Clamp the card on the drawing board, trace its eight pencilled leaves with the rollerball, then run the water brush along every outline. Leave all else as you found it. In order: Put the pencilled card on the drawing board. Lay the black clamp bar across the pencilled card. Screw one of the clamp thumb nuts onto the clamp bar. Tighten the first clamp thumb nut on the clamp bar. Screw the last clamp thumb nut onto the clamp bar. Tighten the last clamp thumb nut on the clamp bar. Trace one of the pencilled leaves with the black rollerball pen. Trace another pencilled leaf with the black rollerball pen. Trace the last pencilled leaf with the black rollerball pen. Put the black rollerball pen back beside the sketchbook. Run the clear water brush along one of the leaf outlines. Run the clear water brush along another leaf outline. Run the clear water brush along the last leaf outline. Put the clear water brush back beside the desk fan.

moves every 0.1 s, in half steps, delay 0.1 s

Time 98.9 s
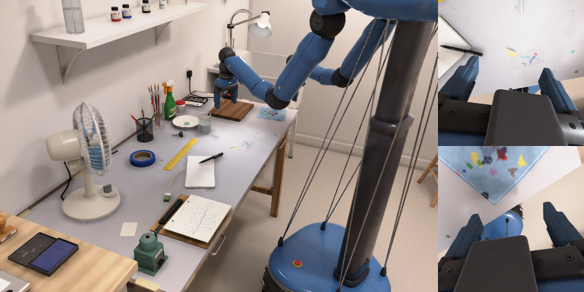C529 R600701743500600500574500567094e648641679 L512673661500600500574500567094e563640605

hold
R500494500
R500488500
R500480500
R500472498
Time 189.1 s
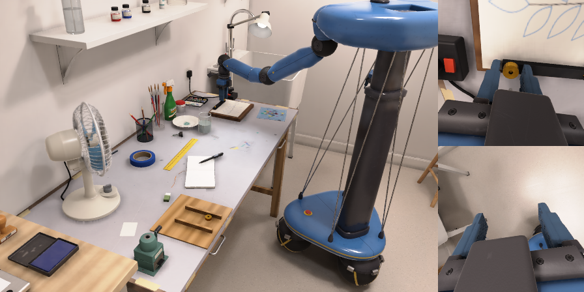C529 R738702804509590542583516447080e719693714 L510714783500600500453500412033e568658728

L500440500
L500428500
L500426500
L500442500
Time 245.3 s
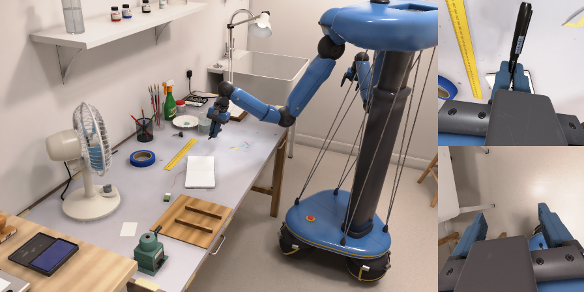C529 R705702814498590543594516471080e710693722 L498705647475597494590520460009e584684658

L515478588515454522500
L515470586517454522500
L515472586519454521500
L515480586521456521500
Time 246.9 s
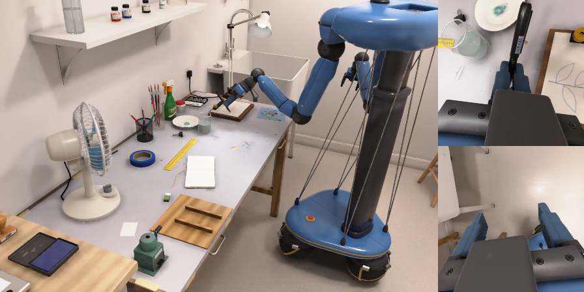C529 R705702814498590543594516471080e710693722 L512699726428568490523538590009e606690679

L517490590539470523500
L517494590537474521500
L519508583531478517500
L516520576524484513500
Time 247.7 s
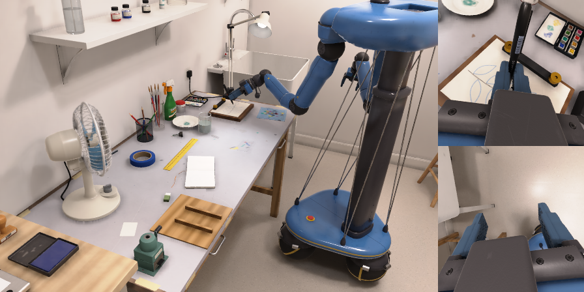C529 R705702814498590543594516471080e710693722 L518703759416553490488500599009e605685696

L500506498
hold
hold
hold
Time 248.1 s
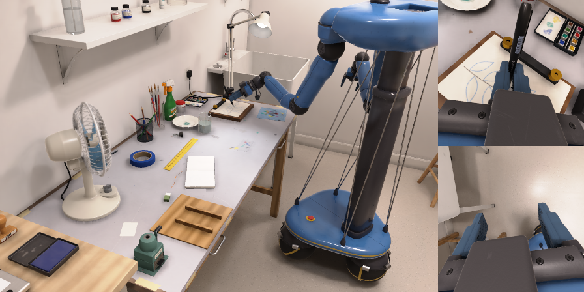C529 R705702814498590543594516471080e710693722 L519704760416553490489500599009e605685696

L500502500
L502504500
L502506500
L500506500
L500506500
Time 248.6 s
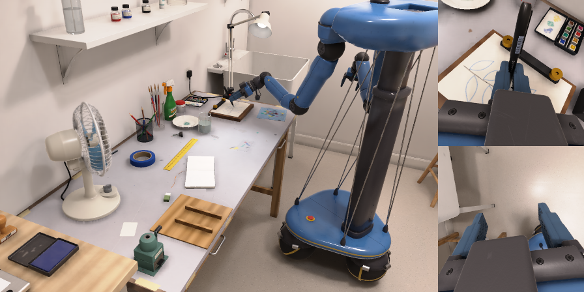C529 R705702814498590543594516471080e710693722 L519705760416553490489500599009e605685695

L500506500
L500508500
L502506500
L504504504
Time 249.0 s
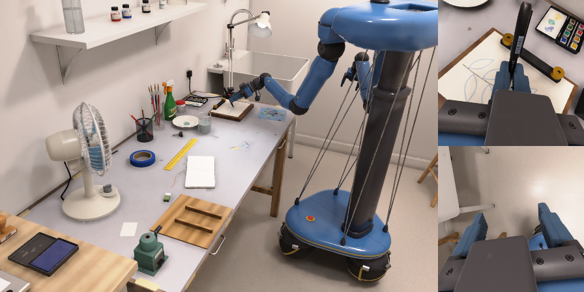C529 R705702814498590543594516471080e710693722 L519707760416553490489500599009e605685695

L506504508
L508506510
L508506512
L510506512
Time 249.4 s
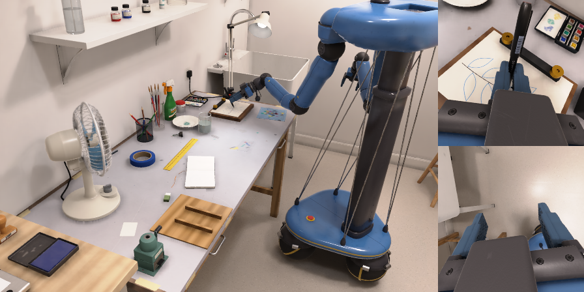C529 R705702814498590543594516471080e710693722 L519707761415552490488500599009e606685696

L512506510
L512506508
L512506508
L514506508
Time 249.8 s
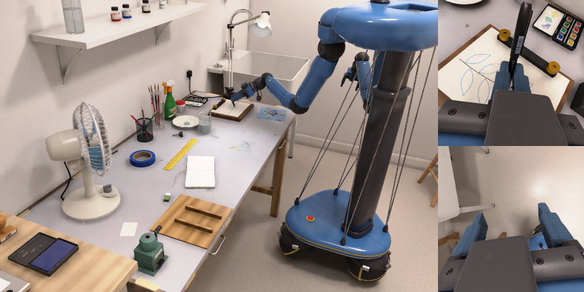C529 R705702814498590543594516471080e710693722 L521707763415552490489500599009e606684697

L514506506
L514506506
L516506504
L516506502
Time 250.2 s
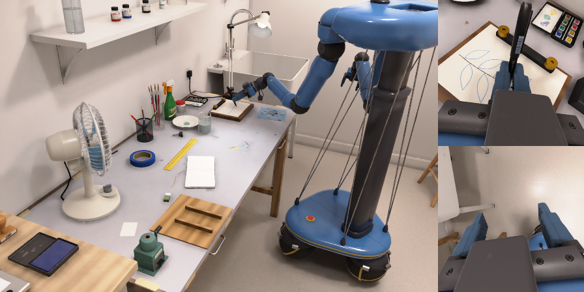C529 R705702814498590543594516471080e710693722 L524707764415552490489500599009e607684697

L516506500
L516506500
L516506498
L516506498
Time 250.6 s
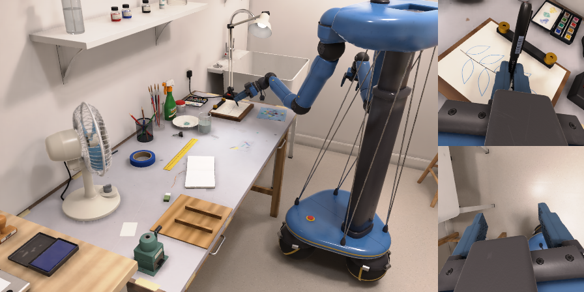C529 R705702814498590543594516471080e710693722 L526707764415552490489500599009e608685697

L514506498
L514506498
L516506498
L516506496
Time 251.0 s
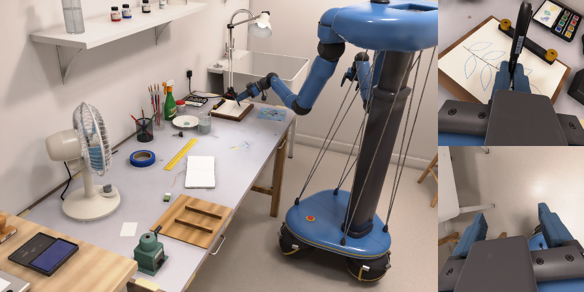C529 R705702814498590543594516471080e710693722 L529707764415552491489500599009e609685696

L514504496
L510500498
L502494498
L488492496
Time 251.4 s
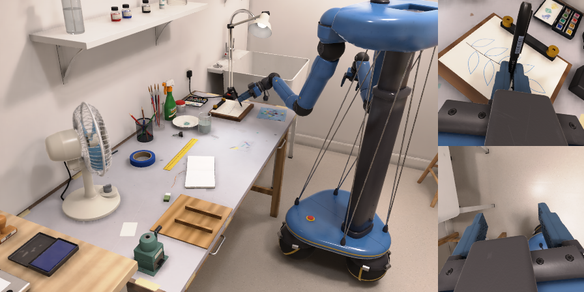C529 R705702814498590543594516471080e710693722 L531707763415552490489500599009e610686695

L474492493
L460496491
L452498489
L458500489
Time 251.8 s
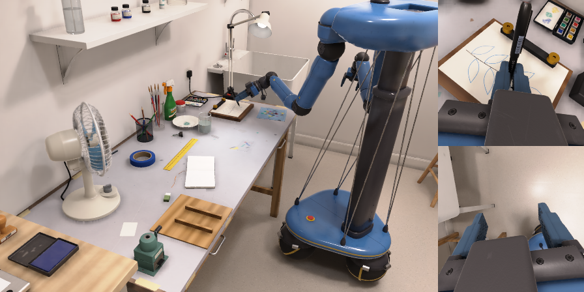C529 R705702814498590543594516471080e710693722 L526706762416553490489500599009e608686695

L468502491
L484504494
L496504498
L500506500
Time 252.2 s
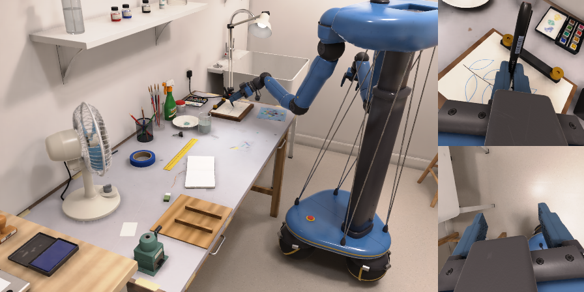C529 R705702814498590543594516471080e710693722 L519706760416553490489500599009e606685695

L500506500
L504504498
L510504496
L512506496
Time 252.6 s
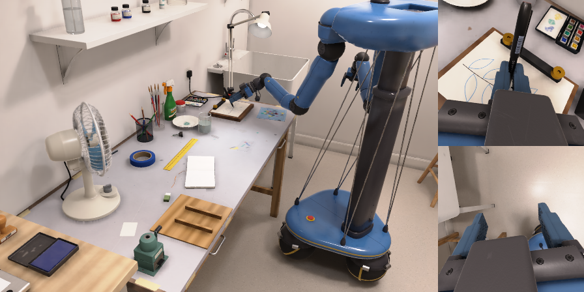C529 R705702814498590543594516471080e710693722 L519707760415552490489500599009e606685695

L514506496
L514506496
L514506496
L516506498
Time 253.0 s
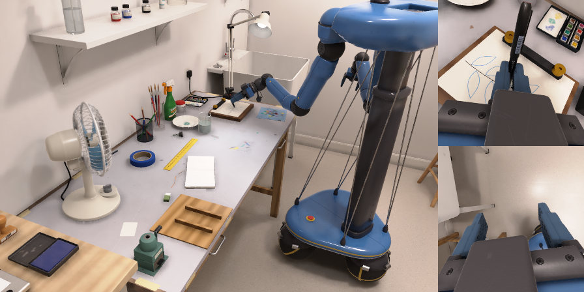C529 R705702814498590543594516471080e710693722 L521707759415552491489499599009e607686694

L516506498
L516506500
L516506502
L516506504
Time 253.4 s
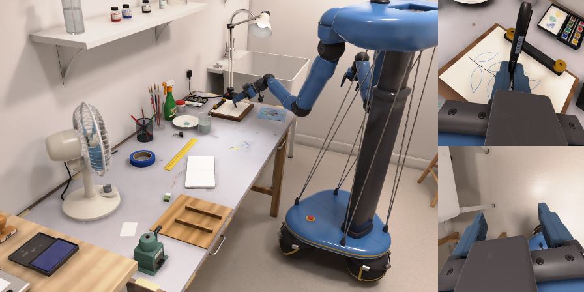C529 R705702814498590543594516471080e710693722 L524707759415552490489500599009e608686693

L514506504
L514506506
L514506508
L514506508
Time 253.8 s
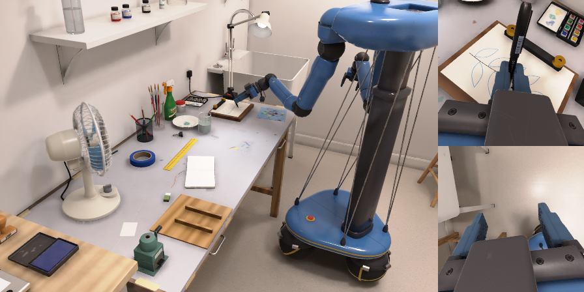C529 R705702814498590543594516471080e710693722 L526707760415552490489500599009e609686693

L514506508
L514506510
L512506510
L512506510
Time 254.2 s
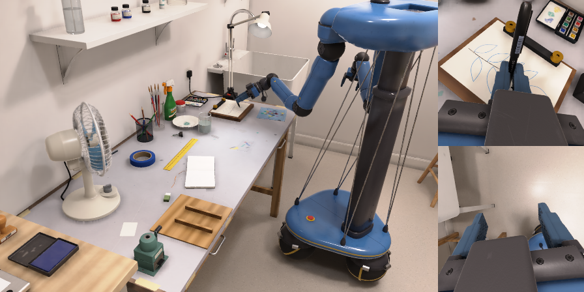C529 R705702814498590543594516471080e710693722 L528707761415552490489500599009e610686694

L512506510
L512506510
L510504510
L508500506
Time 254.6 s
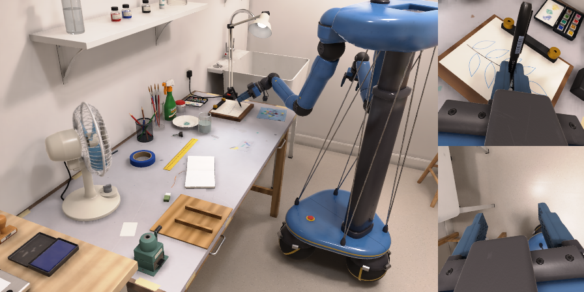C529 R705702814498590543594516471080e710693722 L530707763415552490489500599009e610686695

L502494502
L486492488
L469492475
L453496461
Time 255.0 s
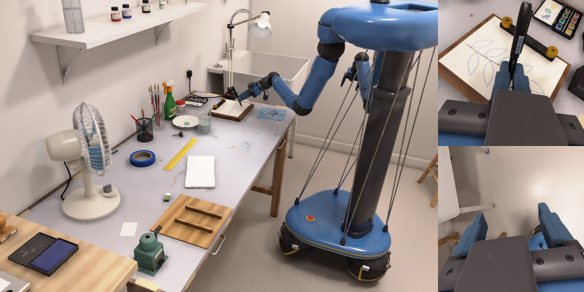C529 R705702814498590543594516471080e710693722 L530706763416553490489500599009e610686695

L445498456
L449500460
L461502469
L479500483
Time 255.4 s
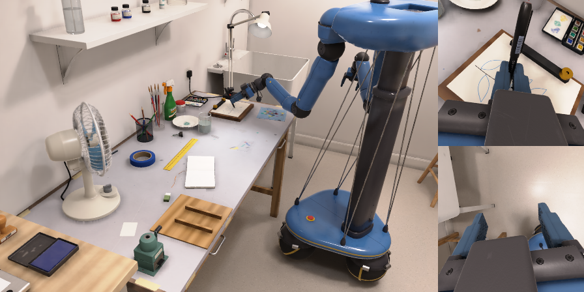C529 R705702814498590543594516471080e710693722 L519706754416553490489500599009e607687690

hold
hold
L502500502500498500500
hold
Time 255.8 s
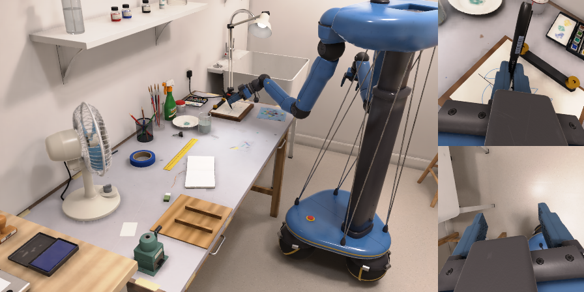C529 R705702814498590543594516471080e710693722 L516706751416553490489500599009e607687689

L500500500
hold
L500502500
L500506500
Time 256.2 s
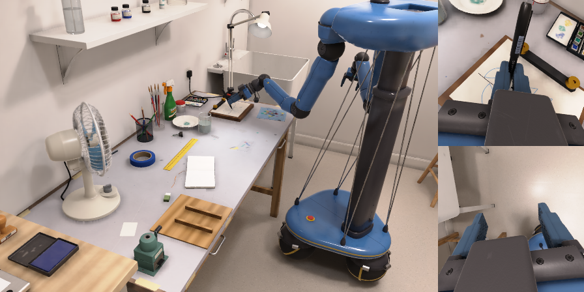C529 R705702814498590543594516471080e710693722 L517706752416553490488500599009e607687690

L500508500
L502506500
L504504504
L508506508
